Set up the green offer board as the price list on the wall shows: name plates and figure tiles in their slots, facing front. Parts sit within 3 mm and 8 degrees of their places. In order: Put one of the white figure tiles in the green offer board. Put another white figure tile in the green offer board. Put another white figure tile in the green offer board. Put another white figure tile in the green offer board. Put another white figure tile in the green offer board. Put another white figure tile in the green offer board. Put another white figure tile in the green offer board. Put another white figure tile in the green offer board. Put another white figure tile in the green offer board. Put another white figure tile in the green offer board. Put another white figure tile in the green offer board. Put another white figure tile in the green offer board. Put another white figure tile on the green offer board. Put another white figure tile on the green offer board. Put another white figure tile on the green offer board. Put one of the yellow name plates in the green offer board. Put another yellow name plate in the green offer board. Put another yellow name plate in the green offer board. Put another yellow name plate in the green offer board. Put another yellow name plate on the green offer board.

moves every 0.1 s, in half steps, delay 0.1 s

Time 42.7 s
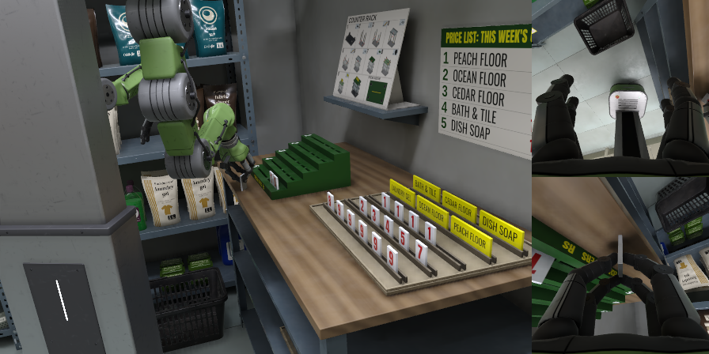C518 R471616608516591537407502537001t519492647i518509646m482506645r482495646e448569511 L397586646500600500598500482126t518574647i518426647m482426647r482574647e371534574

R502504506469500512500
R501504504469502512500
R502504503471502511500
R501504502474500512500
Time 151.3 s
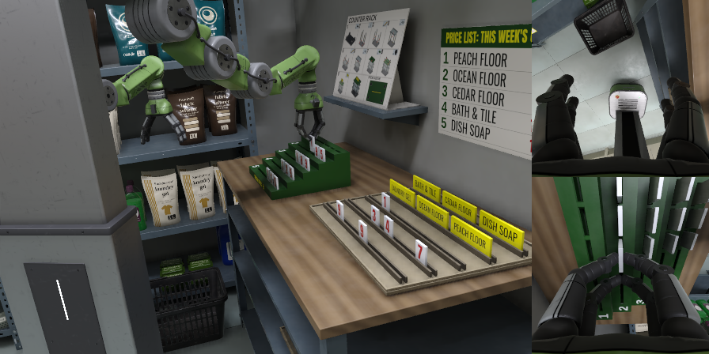C518 R530590618500600500403500474001t519493647i518509646m482507646r482496646e486533554 L397586646500600500598500482126t518574647i518426647m482426647r482574647e371535574

R496508495
R496510498
R498508497
R498508497
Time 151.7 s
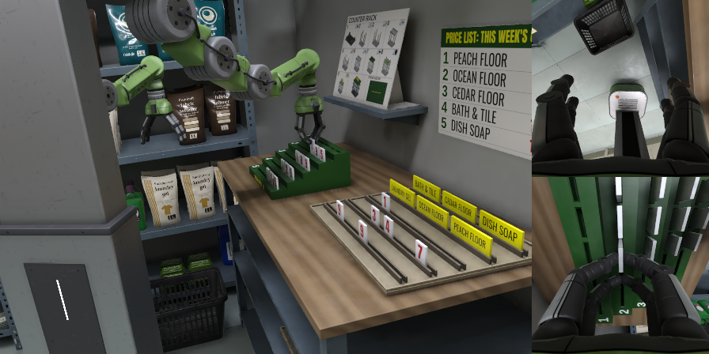C518 R530593618500600500403500474001t519493647i518509646m482507646r482496646e486533554 L397586646500600500598500482126t518574647i518426647m482426647r482574647e371535574

R498508497
R498508497
R495508496
R496504498
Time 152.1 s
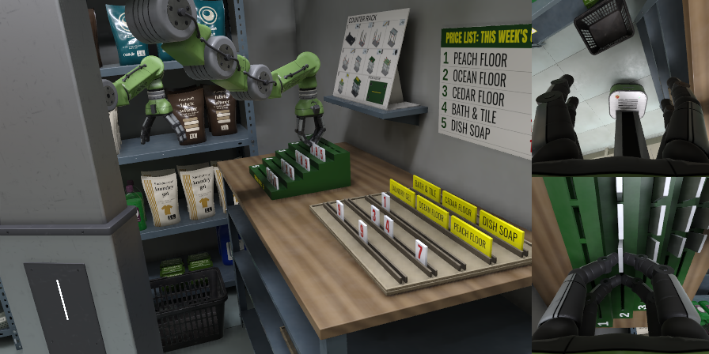C518 R530595618500600500403500475001t519493647i518509646m482507646r482496646e486533554 L397586646500600500598500482126t518574647i518426647m482426647r482574647e371535574

hold
hold
hold
R498500497t500506498i500491497m500492497r500508497
Rt500501500i500499500m500499500r500501500
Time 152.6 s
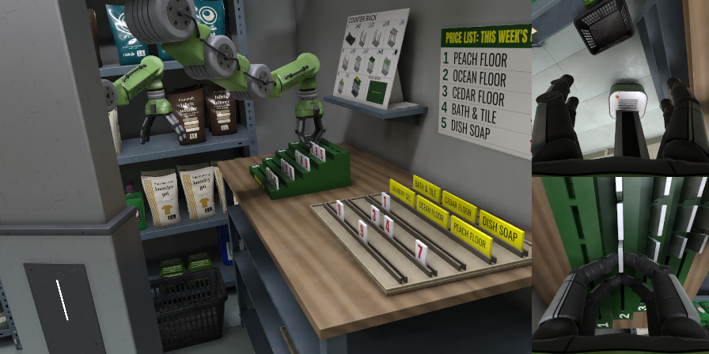C518 R530595618500600500403500474001t519493647i518509646m482507646r482496646e486533554 L397586646500600500598500482126t518574647i518426647m482426647r482574647e371535574

R496498495t500499500i500501500m500501500r500499500
Rt500498500i500502500m500502500r500499500
R498496497t500498499i500502499m500502499r500498499
R498490497t500497499i500502499m500502499r500498499
